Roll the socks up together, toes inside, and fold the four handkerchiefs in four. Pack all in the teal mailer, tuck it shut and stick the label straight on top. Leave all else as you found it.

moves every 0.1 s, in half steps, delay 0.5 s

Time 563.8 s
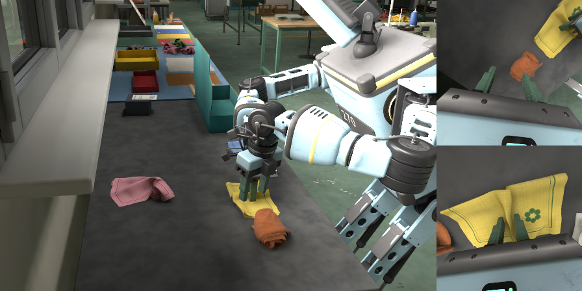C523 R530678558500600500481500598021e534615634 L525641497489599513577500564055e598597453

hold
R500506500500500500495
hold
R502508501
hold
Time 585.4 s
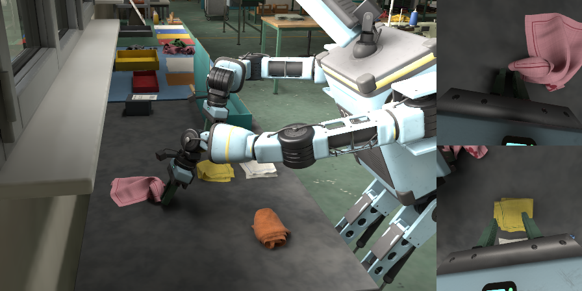C523 R495649600483598494465500594052e533601674 L462676547455588488475500597016e555617520

L501498498500500500497
hold
hold
hold
hold
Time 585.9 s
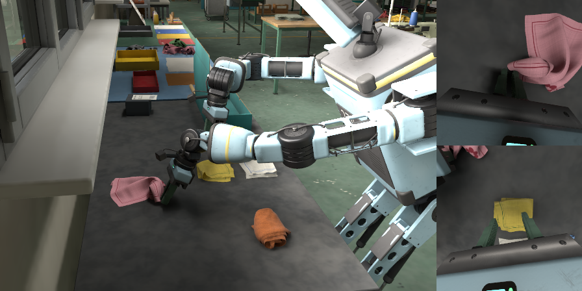C523 R495649600483598494465500594052e533601674 L461676547455588488475500597011e555617521

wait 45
L500500500500500500495
hold
L498500499
hold
hold
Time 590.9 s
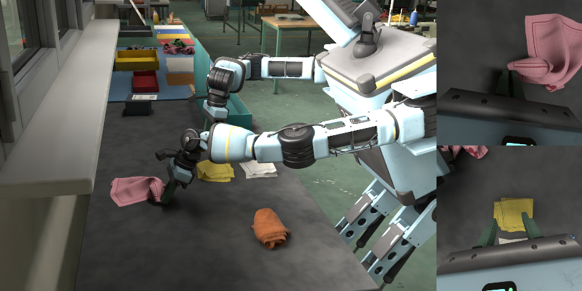C523 R495649600483598494465500594052e533601674 L461676547455588488475500597006e555617520

hold
hold
hold
L501490502499504502513
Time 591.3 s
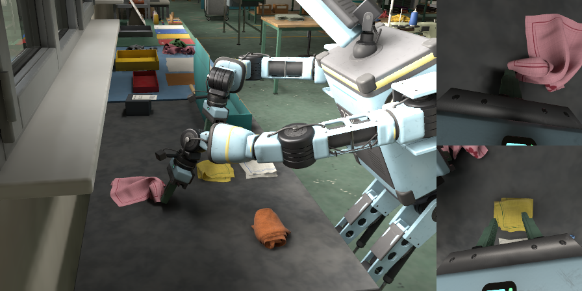C523 R495649600483598494465500594052e533601674 L461676547455588488475500597000e555617521

L503480505499508504527
L503476505499510504500
L503478505499510502524
L500476506501510504500
L500478506501510504512
L496484507501512504500
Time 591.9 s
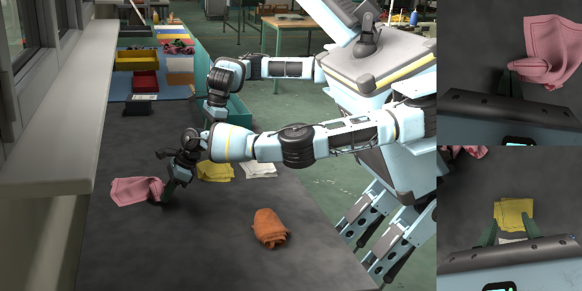C523 R495649600484598494465500594052e533601674 L461674547453588489477500597009e555616520

L490490512499514504511
L490494512498514506500
L490496514500514506512e499494498
L490496512501514504500
